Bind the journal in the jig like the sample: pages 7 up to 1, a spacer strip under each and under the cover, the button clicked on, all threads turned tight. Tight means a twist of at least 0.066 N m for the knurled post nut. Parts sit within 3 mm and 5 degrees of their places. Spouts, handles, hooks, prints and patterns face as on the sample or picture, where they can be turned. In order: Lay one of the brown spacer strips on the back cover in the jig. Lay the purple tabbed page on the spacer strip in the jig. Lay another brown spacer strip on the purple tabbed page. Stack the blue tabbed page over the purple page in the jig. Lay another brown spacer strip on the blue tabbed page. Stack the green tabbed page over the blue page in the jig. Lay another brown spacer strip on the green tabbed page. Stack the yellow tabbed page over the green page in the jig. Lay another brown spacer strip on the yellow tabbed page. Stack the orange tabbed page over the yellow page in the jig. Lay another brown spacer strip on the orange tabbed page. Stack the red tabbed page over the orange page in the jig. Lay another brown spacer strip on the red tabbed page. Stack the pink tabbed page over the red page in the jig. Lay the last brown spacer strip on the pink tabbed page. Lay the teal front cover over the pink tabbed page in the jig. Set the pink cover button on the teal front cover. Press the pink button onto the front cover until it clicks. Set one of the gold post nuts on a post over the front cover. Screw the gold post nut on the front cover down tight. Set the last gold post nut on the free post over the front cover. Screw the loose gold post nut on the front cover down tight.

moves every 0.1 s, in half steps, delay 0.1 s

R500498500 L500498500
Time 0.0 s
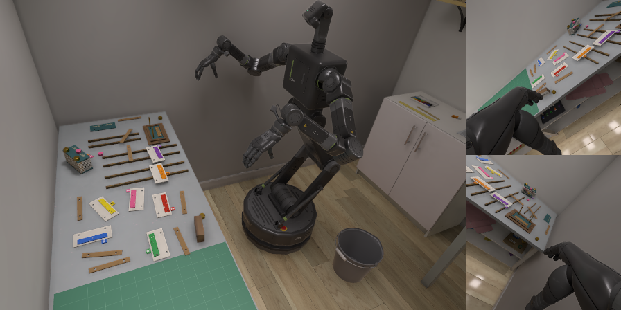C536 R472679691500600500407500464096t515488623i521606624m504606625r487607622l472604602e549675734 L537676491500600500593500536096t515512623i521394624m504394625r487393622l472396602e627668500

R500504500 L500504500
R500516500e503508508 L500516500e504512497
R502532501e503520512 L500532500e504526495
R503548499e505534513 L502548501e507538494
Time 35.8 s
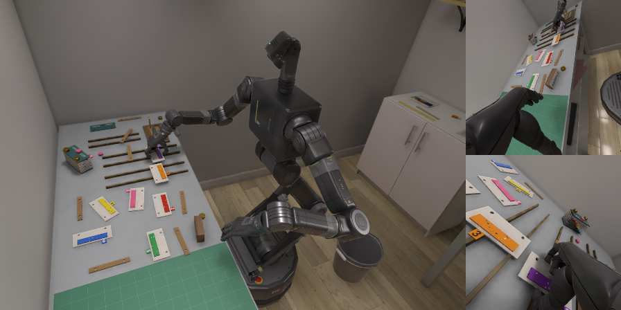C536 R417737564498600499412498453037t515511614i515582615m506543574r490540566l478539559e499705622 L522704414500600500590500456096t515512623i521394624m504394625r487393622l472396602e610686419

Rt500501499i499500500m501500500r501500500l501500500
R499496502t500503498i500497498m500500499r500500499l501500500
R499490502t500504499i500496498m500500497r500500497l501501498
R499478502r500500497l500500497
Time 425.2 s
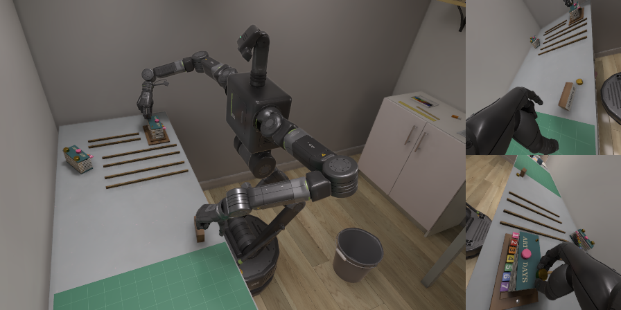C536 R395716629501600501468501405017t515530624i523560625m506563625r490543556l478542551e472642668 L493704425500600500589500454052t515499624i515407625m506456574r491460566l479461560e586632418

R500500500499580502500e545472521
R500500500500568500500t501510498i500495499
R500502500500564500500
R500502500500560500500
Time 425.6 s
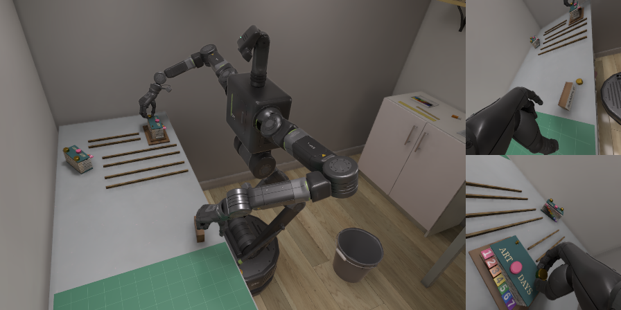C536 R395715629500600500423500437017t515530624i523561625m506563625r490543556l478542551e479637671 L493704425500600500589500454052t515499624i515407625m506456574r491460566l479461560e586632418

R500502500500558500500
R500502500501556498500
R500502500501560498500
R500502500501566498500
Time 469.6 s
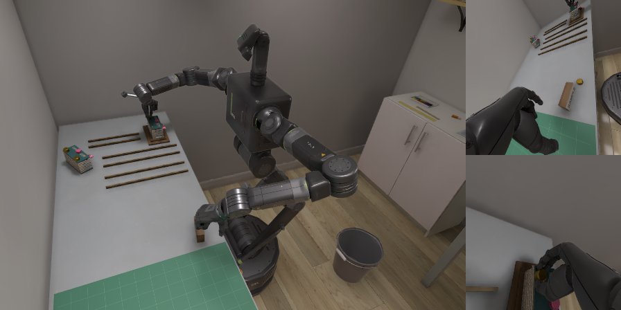C536 R393716629500600499507501600019t514528624i524560625m506563625r490543556l478542551e453663651 L493704425500600500589500454052t515499624i515407625m506456574r491460566l479461560e586632418

R500498500502502501500
hold
R500500500t500506499m501495498
hold
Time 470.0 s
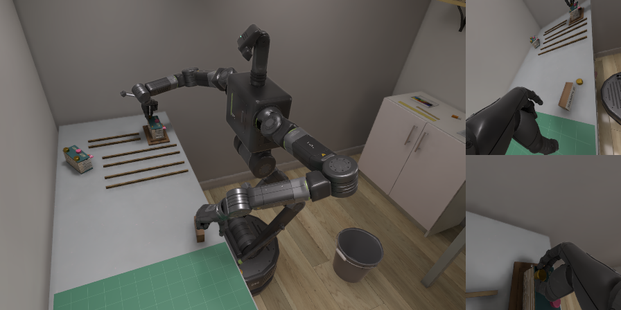C536 R393716629500600500509500600019t515528624i523561625m506563625r490543556l478542551e453663651 L493704425500600500589500454052t515499624i515407625m506456574r491460566l479461560e586632418

hold
Rt500505499m500496499
Rt500502500i500499500m500499500
Rt500499500i500501500m500501500
Rt500499500i500502500m500501500
Rt500498500i500502500m500502500
Rt500498500i500503500m500502500
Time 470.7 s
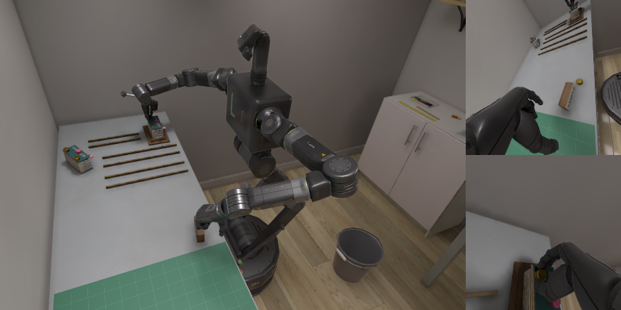C536 R393716629500600500509500600024t515525624i523563625m507565626r490543556l478542551e453663651 L493704425500600500589500454052t515499624i515407625m506456574r491460566l479461560e586632418

Rt500497500i500503500m500503500
Rt500499500i500505500m500504500r500499502l500499502
Rr500497504l500499503
Rr500497505l501498506
R500498500500496500500r500499506l500499504
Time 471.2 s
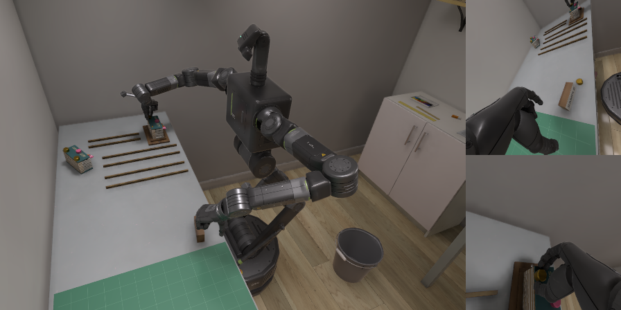C536 R393716629500600500509500600030t514524624i523568625m507569626r490541559l478541553e453663651 L493704425500600500589500454052t515499624i515407625m506456574r491460566l479461560e586632417

R503494499500482500500i500501500r500500504l500500503
R505490498500460500500r500501503l500500502
R504492500500428500500r500500502
R502496501500402500500r500500502
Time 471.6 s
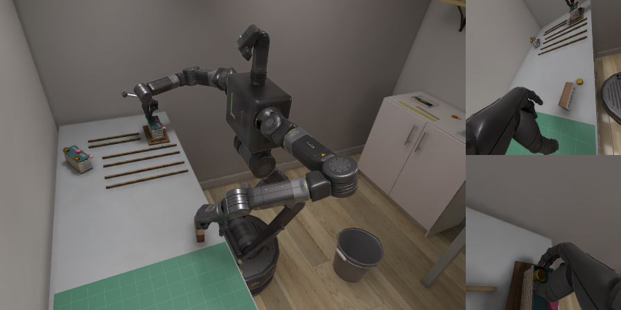C536 R394715629500600500490500599030t514524624i523569625m507569626r490541564l478540558e457659656 L493704425500600500589500454052t515499624i515407625m506456574r491460566l479461560e586632417

R500498500500388500500l500500501
R500498500498382499500
R500498500498382499500
R500498500499382502500l501499501e567412536
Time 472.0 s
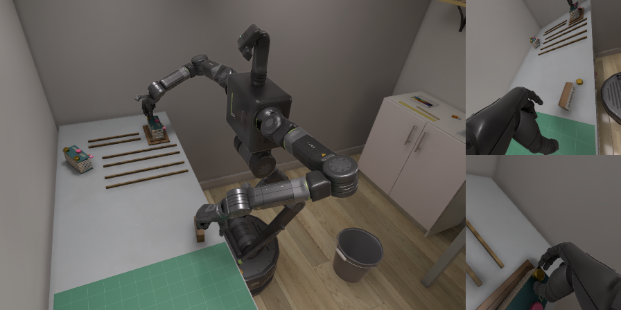C536 R394715629500600500423500564030t514524624i523569625m507569626r490540566l478540559e470643667 L493704425500600500589500454052t515499624i515407625m506456574r491460566l479461560e586632417

R499498497499394502500
R498498499497410501500
R497496501498422499500
R497498501497432501500
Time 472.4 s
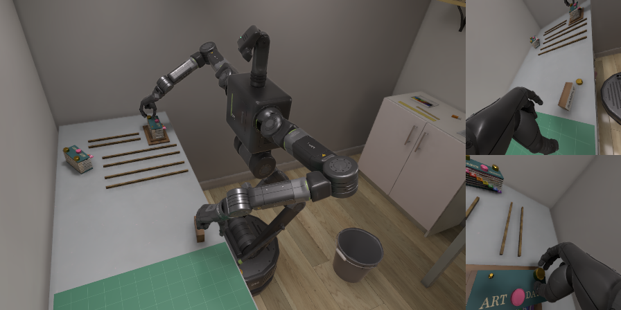C536 R395715629500600500400500498030t514524624i523569625m507569626r490540566l479539560e478632670 L493704425500600500589500454052t515499624i515407625m506456574r491460566l479461560e586632418

R496498500499444502500
R496498500499450502500
R498498499500450500500
R498500499500448500500
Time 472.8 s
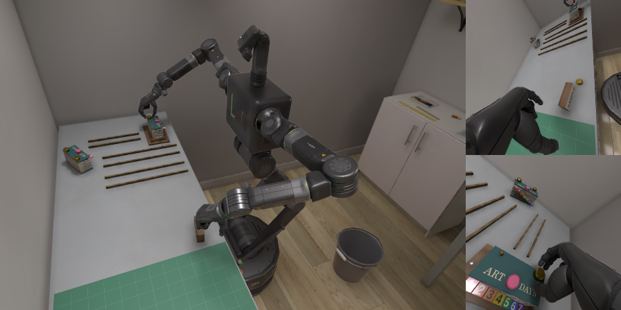C536 R394714629500600500409500460030t514524624i523569625m507569626r490540566l479539560e478631670 L493704425500600500589500454052t515499624i515407625m506456574r491460566l479461560e586632418

R499500497500444500500
R499500497500440500500
R497498496500438500500
R497498496500428500500
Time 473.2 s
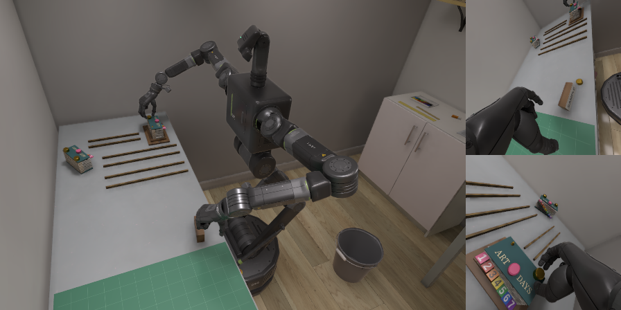C536 R394715629500600500431500428030t514524624i523569625m507569626r490540566l479539560e476636669 L493704425500600500589500454052t515499624i515407625m506456574r491460566l479461560e586632418

R499500497500408500500
R499500497499390502500
R498498499499382502500
R498500499500380500500
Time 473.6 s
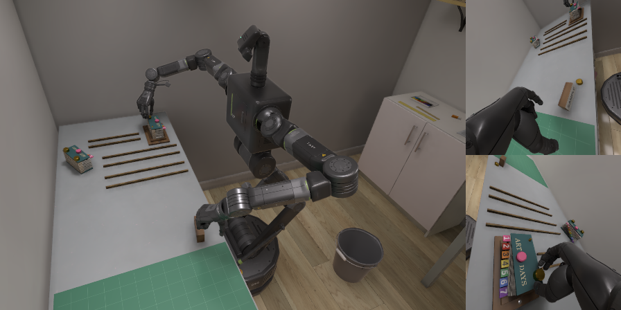C536 R394714629499600499489499401030t514524624i523569625m507569626r490540566l479539560e464649663 L493704425500600500589500454052t515499624i515407625m506456574r491460566l479461560e586632418

R498500499503380499500
R499500497503392499500
R499498497503418499500
R500500500504448500500
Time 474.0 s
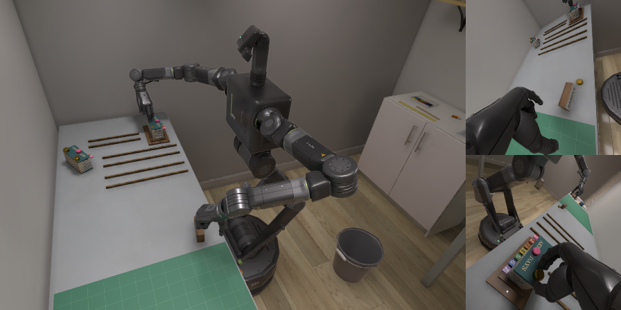C536 R394715629500600498562499422030t514524624i523569625m507569626r490540566l479539560e449659649 L493704425500600500589500454052t515499624i515407625m506456574r491460566l479461560e586632418

R501504503504476500500
R501506503t501504500i500496500m500494499
R502504501500500500500t501505500
R500502500i500495500m500494500
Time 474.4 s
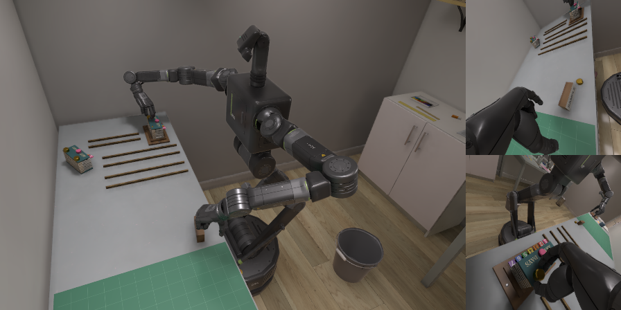C536 R394715629500600500574500433026t515526624i523567625m507566625r490540566l479539560e448659647 L493704425500600500589500454052t515499624i515407625m506456574r491460566l479461560e586632418

Rt500501500i500495500m500495500
Rt500499500i500495500m499500500
Rt500501500i500499500m499498499
Rt500507498i500499499m500497498r500500499l500500499
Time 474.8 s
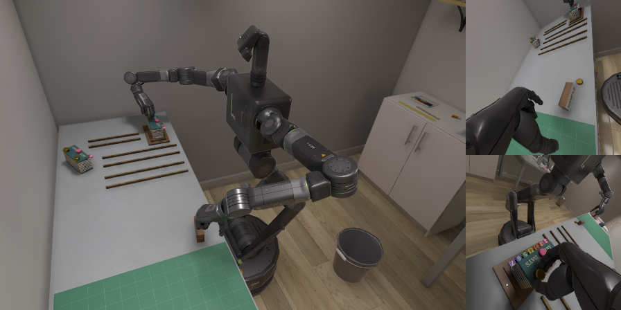C536 R394716629500600500574500433021t515527625i524563626m506563625r490540566l479539560e448659647 L493704425500600500589500454052t515499624i515407625m506456574r491460566l479461560e586632418

Rt501510498i500498499m500495499r500500497l500500497
Rm500496499l501500497
Ri499497499r500500497
Ri499496499m500495498r500500497l501501497
hold
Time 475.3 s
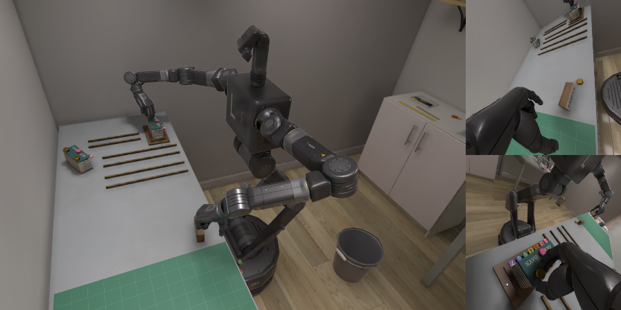C536 R394716629500600500574500433019t515529624i524563625m506563626r490540563l479539556e448659647 L493704425500600500589500454052t515499624i515407625m506456574r491460566l479461560e586632418

Rr500500497l500500498
Rt500509498r500500497l500500498
R500498500500512500500l500500498
R498498499500528500500r500501498l500501498
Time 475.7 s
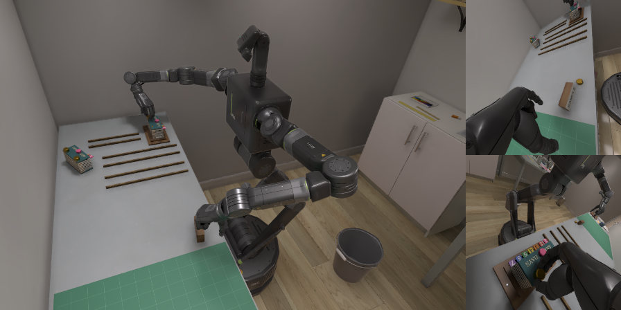C536 R394716629500600500572500431019t515529624i524563625m506563625r491540559l479540553e448659648 L493704425500600500589500454052t515499624i515407625m506456574r491460566l479461560e586632418

R498500499502558501500i499496499e533488538
R497500501502584501500t501509498r499501498l500501499
R501500503500600500500t501510497m500495498r499501499l500501499
R501500503498604499500t501511497i499495498m500494498
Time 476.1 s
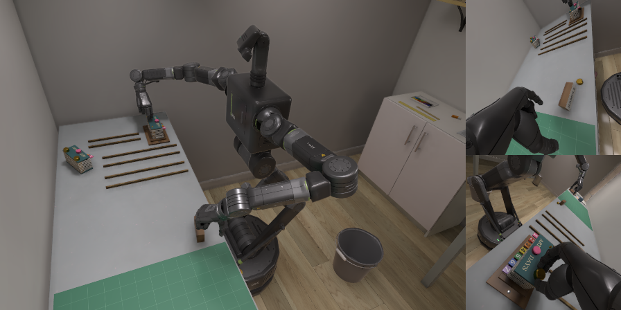C536 R394716629500600501529501404019t515529624i524563625m507563625r490541557l479541551e457656657 L493704425500600500589500454052t515499624i515407625m506456574r491460566l479461560e586632418

R499498502498588499500r500502499
R499498502500562500500
R497500501499532502500
hold
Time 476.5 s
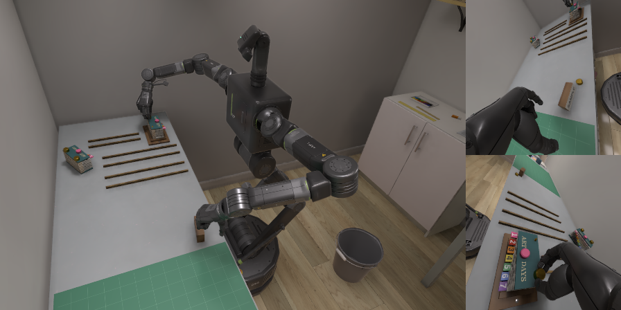C536 R394716629500600500483500401019t515529624i524563625m507563626r490543556l478541551e467648665 L493704425500600500589500454052t515499624i515407625m506456574r491460566l479461560e586632418

hold
hold
R500500500500516500500
R500500500500536500500
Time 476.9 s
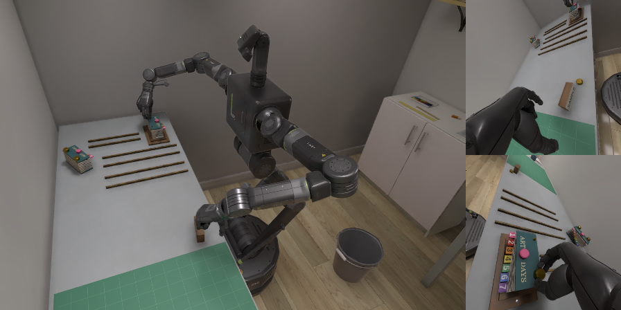C536 R394716629500600500479500402019t515529624i524564625m507563626r490543556l478541551e468647666 L493704425500600500589500454052t515499624i515407625m506456574r491460566l479461560e586632418

R499500502501564498500
R499500502501586498500
R501500503500582500500
R502500501500566500500
